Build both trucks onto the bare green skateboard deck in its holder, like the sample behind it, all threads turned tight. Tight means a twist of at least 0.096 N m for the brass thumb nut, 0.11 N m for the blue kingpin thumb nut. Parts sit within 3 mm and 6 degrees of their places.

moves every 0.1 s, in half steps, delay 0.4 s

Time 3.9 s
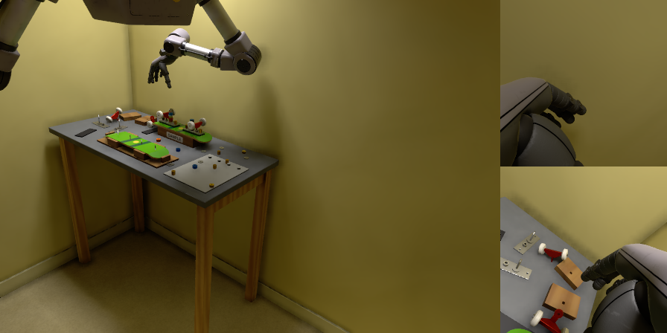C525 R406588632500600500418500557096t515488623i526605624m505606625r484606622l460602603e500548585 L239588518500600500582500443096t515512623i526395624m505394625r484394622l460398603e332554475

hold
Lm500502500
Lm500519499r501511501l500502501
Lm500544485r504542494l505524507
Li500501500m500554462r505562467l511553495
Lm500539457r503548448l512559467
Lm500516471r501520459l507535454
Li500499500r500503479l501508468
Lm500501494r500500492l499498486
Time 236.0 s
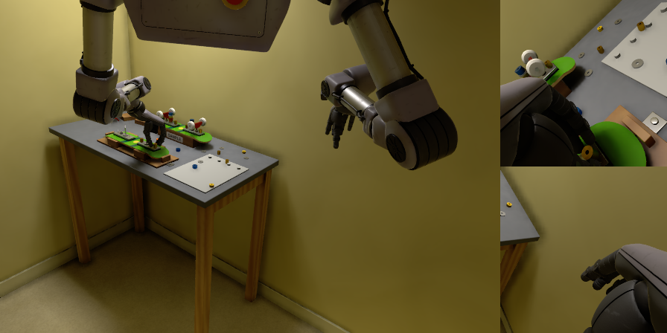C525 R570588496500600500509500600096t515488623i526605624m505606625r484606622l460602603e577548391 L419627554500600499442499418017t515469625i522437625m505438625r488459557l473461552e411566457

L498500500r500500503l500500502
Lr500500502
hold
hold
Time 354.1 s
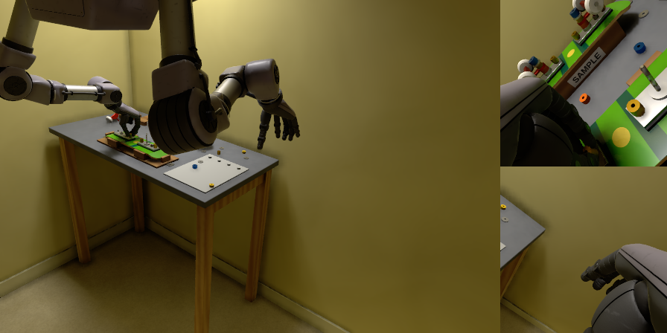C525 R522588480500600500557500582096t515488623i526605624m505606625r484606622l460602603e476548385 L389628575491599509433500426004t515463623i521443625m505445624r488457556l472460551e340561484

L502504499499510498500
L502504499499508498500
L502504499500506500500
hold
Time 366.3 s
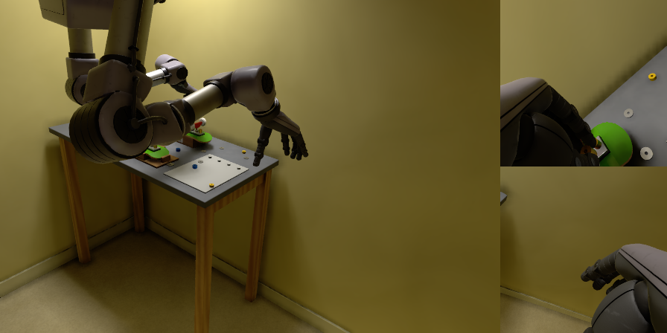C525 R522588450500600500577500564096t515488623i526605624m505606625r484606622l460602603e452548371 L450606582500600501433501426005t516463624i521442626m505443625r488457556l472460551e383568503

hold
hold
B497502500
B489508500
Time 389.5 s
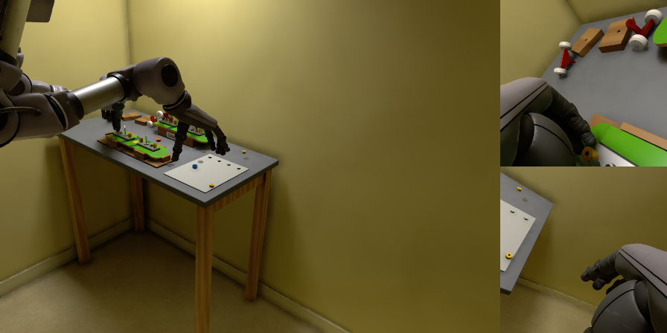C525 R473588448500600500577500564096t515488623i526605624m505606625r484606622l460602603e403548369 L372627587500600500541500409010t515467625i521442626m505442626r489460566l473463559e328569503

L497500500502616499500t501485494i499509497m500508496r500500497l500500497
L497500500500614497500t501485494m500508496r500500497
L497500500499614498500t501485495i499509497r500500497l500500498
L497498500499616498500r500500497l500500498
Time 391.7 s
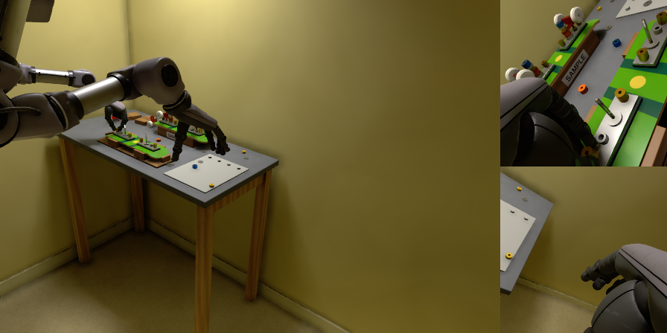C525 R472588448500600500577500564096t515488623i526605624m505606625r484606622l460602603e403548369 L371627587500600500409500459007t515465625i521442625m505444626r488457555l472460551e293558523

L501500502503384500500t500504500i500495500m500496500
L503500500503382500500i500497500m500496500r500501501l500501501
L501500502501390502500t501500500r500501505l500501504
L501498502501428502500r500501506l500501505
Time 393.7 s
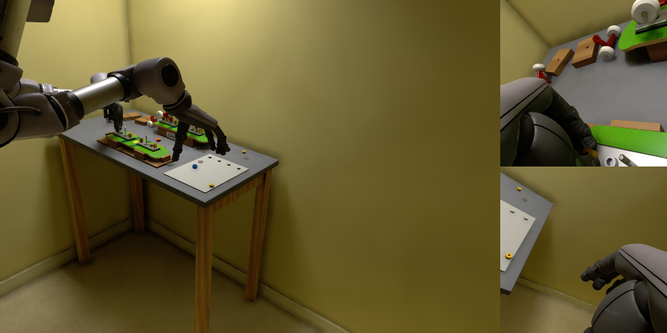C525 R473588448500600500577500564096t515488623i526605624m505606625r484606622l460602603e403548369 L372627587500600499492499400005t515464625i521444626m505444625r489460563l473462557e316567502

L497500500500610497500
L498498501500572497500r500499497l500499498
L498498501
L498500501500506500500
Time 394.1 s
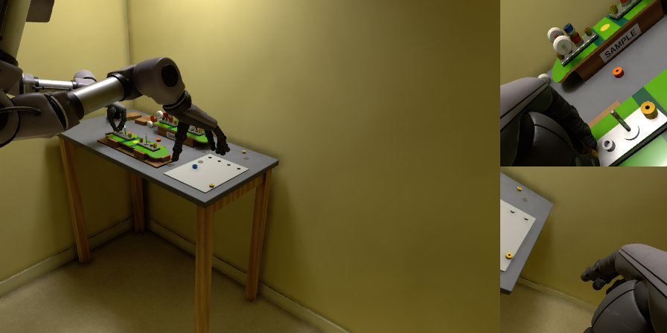C525 R472588448500600500577500564096t515488623i526605624m505606625r484606622l460602603e403548369 L372627587499600500424499436005t515464625i521444625m505444625r489460560l473462554e298562514

Lr500499499l500499499
hold
Lt501488496i499507498m500506498
Lt500496499i500502499m500502499
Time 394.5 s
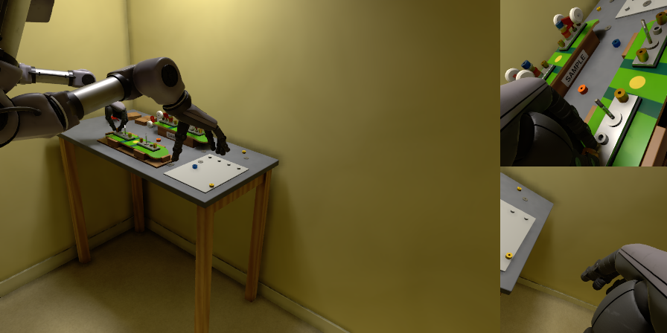C525 R473588448500600500577500564096t515488623i526605624m505606625r484606622l460602603e403548369 L372627586500600500407500463005t515464625i521444625m505444625r488459557l473462552e293558523

L500500500500492500500t500501500i500500499m500500499r500501501l500501501
L501500502498454501500i500499500m500499500
L501500502498414501500t500501500
L502500499500392500500m500499500
L502500499503386500500t500502500i500498500m500497500
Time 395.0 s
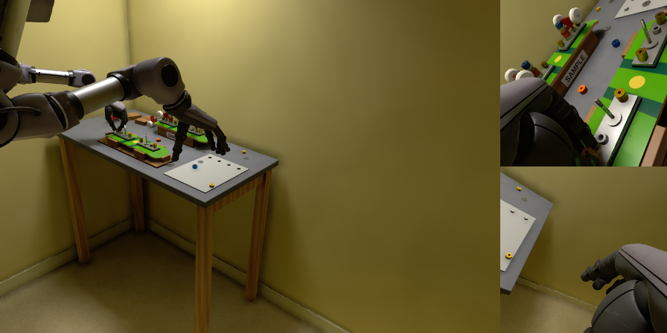C525 R473588448500600500577500564096t515488623i526605624m505606625r484606622l460602603e403548369 L371627587500600500407500463007t515465625i521443626m505443626r488458557l472461552e293558523

L503500500501386502500t500504499i500496499m500495499r500500502l500500502
L503500500501386502500t500503500i500496499r500501505l500501504
L502500503501386502500t500501500i500498500m500498500r500501506l500501505
L501498502501390502500r500501505l500500504
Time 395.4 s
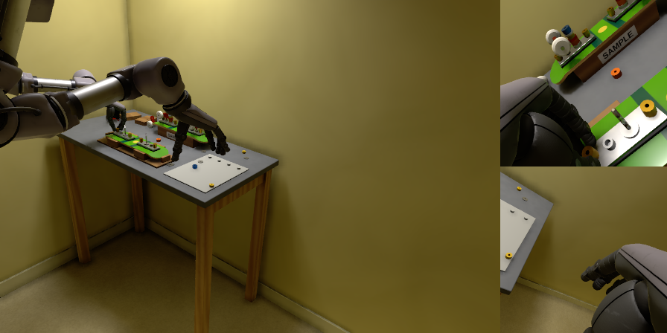C525 R473588448500600500577500564096t515488623i526605624m505606625r484606622l460602603e403548369 L371627587500600499443499418010t515466625i521441626m505442626r488459558l473462553e301563511

L501498502501428502500r500500503
Lr500500502
Ll500500501
hold
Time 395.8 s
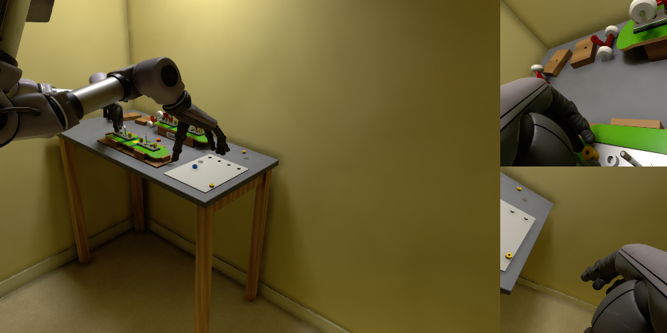C525 R473588448500600500577500564096t515488623i526605624m505606625r484606622l460602603e403548369 L372627587501600499519499402017t515469625i522437625m505437625r489460563l473463557e320568502

hold
hold
Lt500496500i500505500m500504500
Lt500494500i499506500m500505500
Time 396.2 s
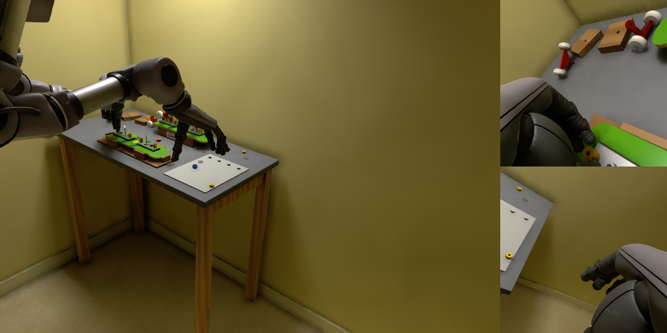C525 R473588448500600500577500564096t515488623i526605624m505606625r484606622l460602603e403548369 L372627587500600500541500409017t515469625i522437626m505437625r489460566l473462559e328569503

L500500500500502500500t500494500i499507500m500505500
L500500500500510500500t500499500i499507500m500505500
L500502500500546500500i500502499m500505500
L499502498500586500500t501493498i500504498m500502499
L498502497500608500500t501485496i500506498m500503498r500500498l500500498
L498500497500612500500t501481494i499510497m500505497r500500497
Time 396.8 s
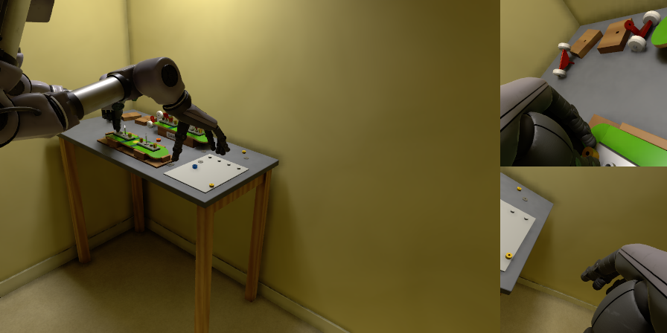C525 R473588448500600500577500564096t515488623i526605624m505606625r484606622l460602603e403548369 L372627587500600500540500408009t515466625i521442626m505442625r489460566l473462559e328569503

L499500498500614497500t501482494i499511496m500506497r500500497l500500497
L497500500500614497500r500500497
L497500500499614498500r500500497l500500498
L497500500500608500500r500500497l500500498
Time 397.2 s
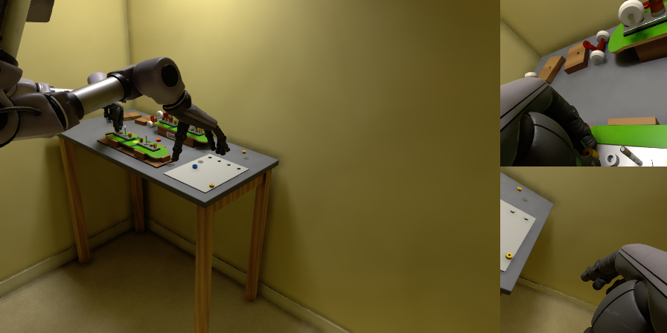C525 R473588448500600500577500564096t515488623i526605624m505606625r484606622l460602603e403548369 L372627587499600500483499402006t515464625i521443626m505444625r489460565l473462558e311566503

L498498501499572498500
L500498500499528498500m500507496r500499497l500499498
hold
L500500500t503483494l500499498
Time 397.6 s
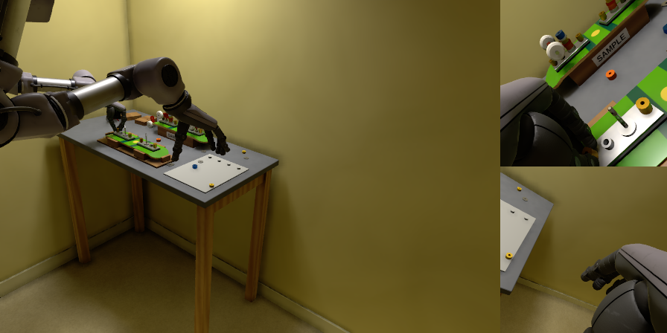C525 R473588448500600500577500564096t515488623i526605624m505606625r484606622l460602603e403548369 L372627586499600500424500435005t514464625i521444626m505444625r489460561l473462556e298562514

Lt502487496i499508498m500505498r500499499
Lt501496499i500503499m500502499r500500501l500501500
L500500500500492500500t500501500i500500499m500499500l500501501
L501500502500456500500i500499500l500500501
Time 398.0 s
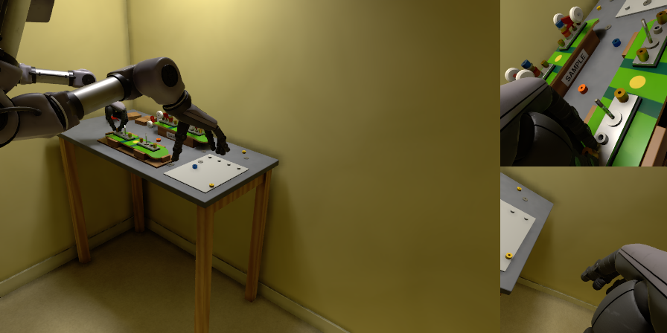C525 R473588448500600500577500564096t515488623i526605624m505606625r484606622l460602603e403548369 L372627586500600500407500462005t514464625i521444626m505444625r488459557l473461553e293559523

L501500502500416500500i500499500m500499500
L502500499500392500500t500501500m500499500
L501500502500388500500t500503500i500498500m500497500
L501500502501384502500t501504499i501494499m500495500r500501502l500501502
L501500502501384502500t501502499i500495499r500501505l500501504
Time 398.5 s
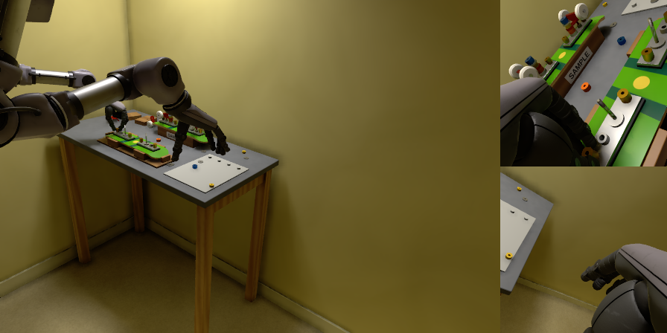C525 R472588448500600500577500564096t515488623i526605624m505606625r484606622l460602603e403548369 L371627587500600500412500452009t514466625i521442626m505443625r488459558l473462553e295560520

L503500500501384502500i500498499m500498500r500501506l500501504
L502500503501392502500t500499500r500500505l500500503
L501498502502428503500i500501500l500500502
L500498500501472502500
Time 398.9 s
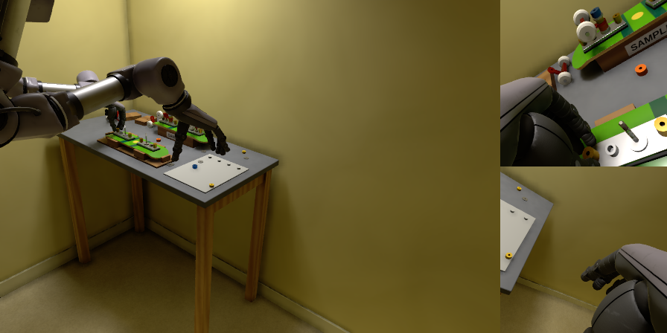C525 R472588448500600500577500564096t515488623i526605624m505606625r484606622l460602603e403548369 L371627587500600499469499405014t514469625i522439626m505439625r488459559l473462554e310566505

L497502500500494503500r500500501l500500501
L500500500
hold
Lt500499500i500502500m500502500
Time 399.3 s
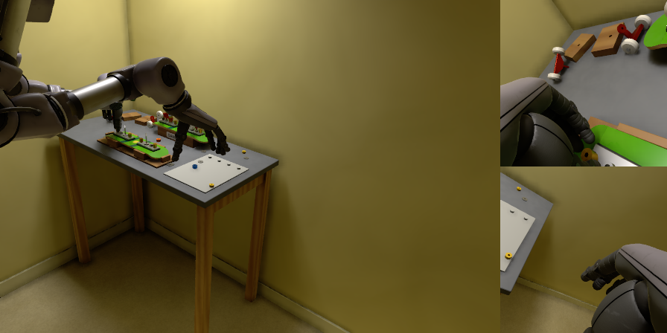C525 R473588448500600500577500564096t515488623i526605624m505606625r484606622l460602603e403548369 L372627587501600500538500407017t515469624i522437625m505437625r489460565l473462558e327568503

L500502500500502500500t500495500i500505500m500505500
Lm500505500
L500502500500502500500t500495500i499505500m500505500
L498500501500510500500t500501500i500505500m500505500
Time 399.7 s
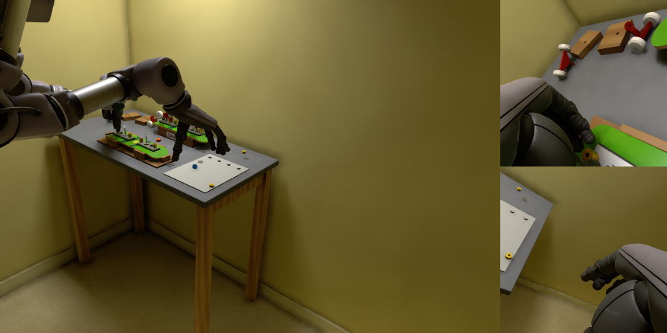C525 R473588448500600500577500564096t515488623i526605624m505606625r484606622l460602603e403548369 L372627587500600500540500408016t515468624i522437625m505437625r489460566l473462559e328569503

L498500501500546500500i499506500m500500499
L499502498499584498500t501493498i500502499m500502499
L498502497500606500500t501486496i500503498m500504498r500499498l500500498
L498500497500612500500t501481494i500506497m500507497r500500497
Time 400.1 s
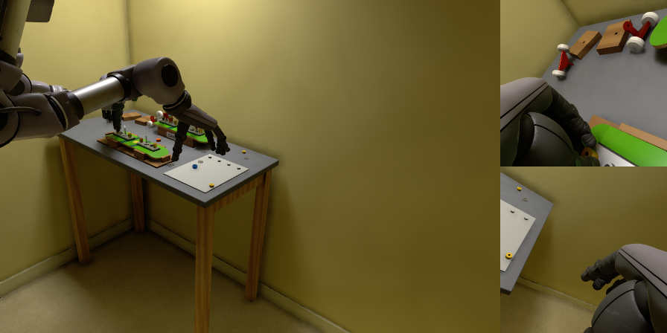C525 R473588448500600500577500564096t515488623i526605624m505606625r484606622l460602603e403548369 L372627587500600500539500408008t515466625i521443626m505442626r489460566l473462559e327568503

L497500500500612500500i499508497r500500497l500500497
L496500501499614498500m500508497r500500497
L496500501499614498500r500500497l500500498
L497500502500606497500r500500497l500500498
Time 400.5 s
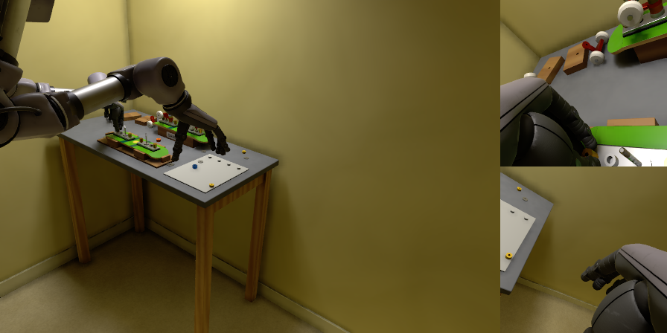C525 R473588448500600500577500564096t515488623i526605624m505606625r484606622l460602603e403548369 L372627587499600500482500402006t515465624i521444626m505443625r489460565l473462558e312566504

L498498501500568497500r500500497l500500498
hold
Lm500506496r500499497l500499498
hold
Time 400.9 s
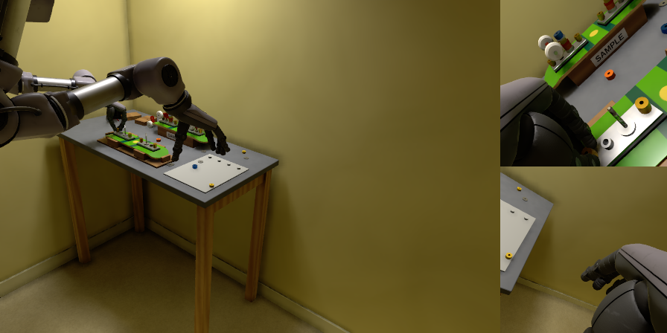C525 R473588448500600500577500564096t515488623i526605624m505606625r484606622l460602603e403548369 L372627587499600500423499436005t516464624i521444626m505444625r489460561l473462556e298562515

Lt500490497i500506498m500504498
Lt500497499i500502499m500502500r500500501l500501501
L501500502500492500500t500501500i500499500m500500501r500501502
L501500502500456500500
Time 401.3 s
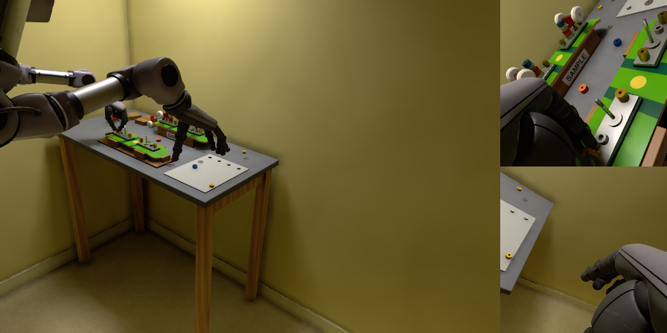C525 R473588448500600500577500564096t515488623i526605624m505606625r484606622l460602603e403548369 L371627587500600500408500461005t515464624i521444626m505444625r488459558l473462553e293559523

L500500500498416501500i500499500m500499500
L502500499500394500500t500500499i500499500
L501500502501388502500t500503500i500497500m500496500
L501500502501386502500t501504500i500496500m500496500
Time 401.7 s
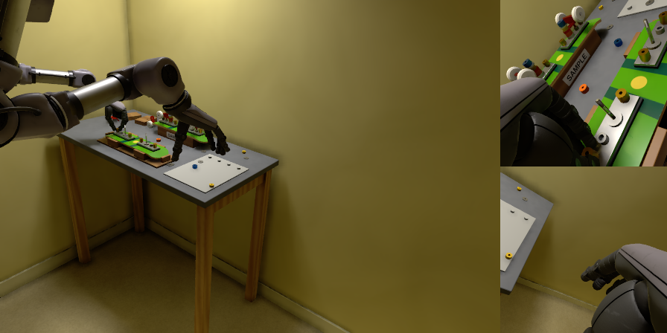C525 R472588448500600500577500564096t515488623i526605624m505606625r484606622l460602603e403548369 L372627587500600500408500460008t515465625i521443626m505443626r488459558l473462553e294559523

L503500500501388502500
L503500500501386502500t500501500r500500504l500500503
L501500502501394502500t499499500m500499499r500500505l500500504
L501498502501430502500i500501499m500500499r500500505l500500504
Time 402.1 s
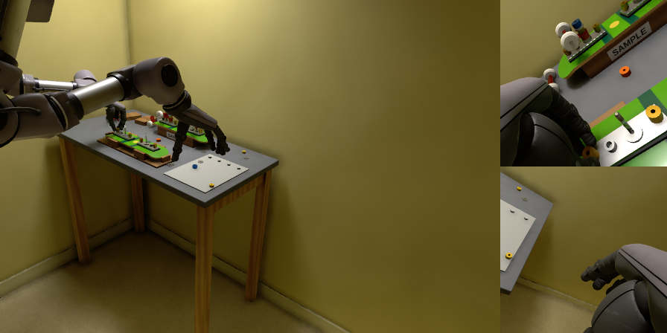C525 R472588448500600500577500564096t515488623i526605624m505606625r484606622l460602603e403548369 L372627587500600499461499408013t515468624i522440626m505440626r489460558l473462554e310566504

L500500500501470502500t500499500r500500504l500500503
L497502500500494503500
hold
hold
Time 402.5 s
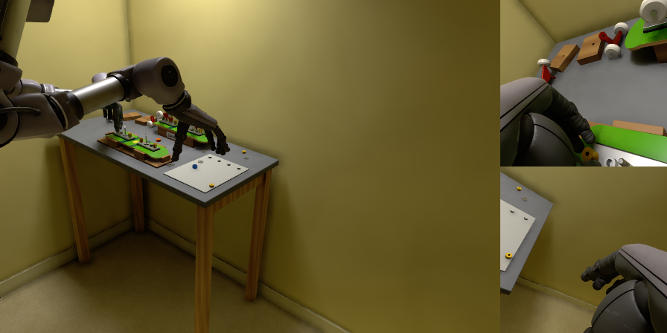C525 R473588448500600500577500564096t515488623i526605624m505606625r484606622l460602603e403548369 L372627587501600499527499404017t515469624i522437626m505438626r489460562l473463556e324568502

Lt500498500m500502500
L500500500500502500500t500495500i500504500m500505500
L502500499t500495500
L499500498500510500500t500500499i500504500m500505500
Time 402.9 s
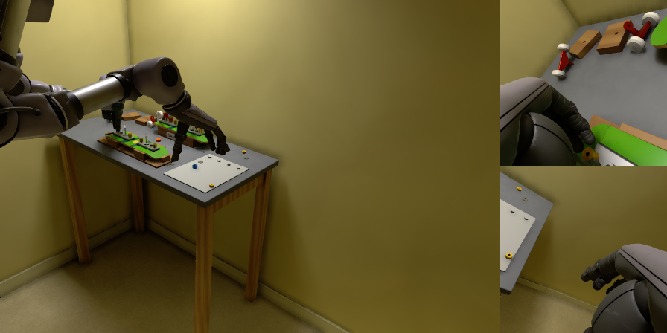C525 R473588448500600500577500564096t515488623i526605624m505606625r484606622l460602603e403548369 L372627587500600500540500408016t515469624i522438625m505438625r489460566l473463559e328569503

L500502500500544500500t500501499i500504500m500505500
L499502498500584500500t500501500i500504501m500500499
L498502497500606500500i500504500m500499499
L498500497500610500500t500496499i500501499m500503499
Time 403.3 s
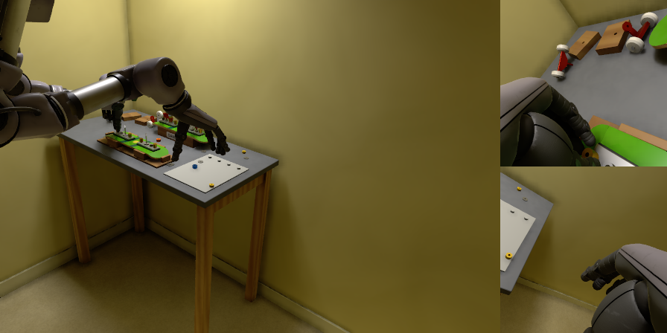C525 R473588448500600500577500564096t515488623i526605624m505606625r484606622l460602603e403548369 L372627587500600500538500408009t515466625i521442625m505442626r489460566l473463559e327568503

L499498498499612498500t501490497i500504497m500507498r500500498l500500498
L497498500499612498500t501485495i500506497m500509497r500500497
L498498501500612497500i499507497r500500497l500500497
L498498501500604497500t500486496r500500497
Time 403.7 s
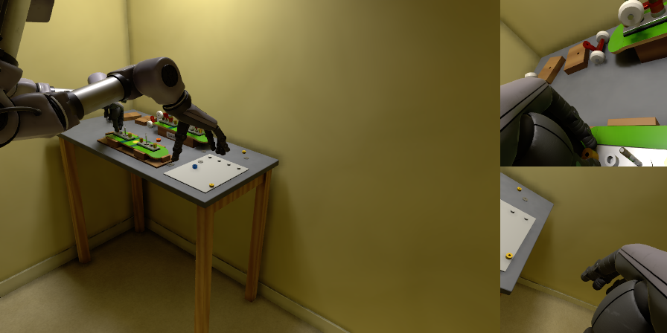C525 R473588448500600500577500564096t515488623i526605624m505606625r484606622l460602603e403548369 L372627587499600500492500400010t515468625i521444626m505443625r489460566l473463559e316567502

L498496501499568498500m500507497r500500497l500500498
L500496503499530498500r500500497l500500498
L501498502t500487495i499508497r500499497l500500498
hold
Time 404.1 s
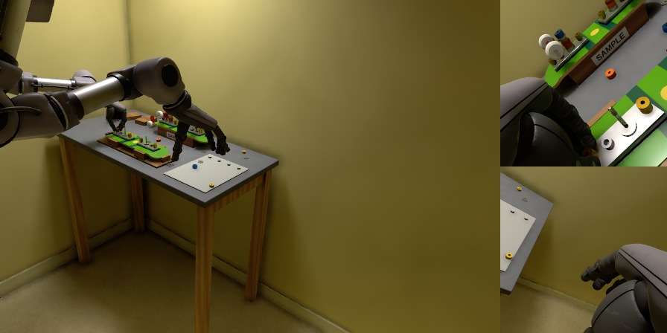C525 R473588448500600500577500564096t515488623i526605624m505606625r484606622l460602603e403548369 L372627587499600501418500442005t516465624i521444625m505446625r489460563l473462556e296560519

Lt500490496i500506498m500505497l500500499
L500500500500498500500t500497499i500502499m500502499r500501500
L500500500500490500500t500500501i500499500m500499500r500501501l500500501
L500500500498456501500t500500501
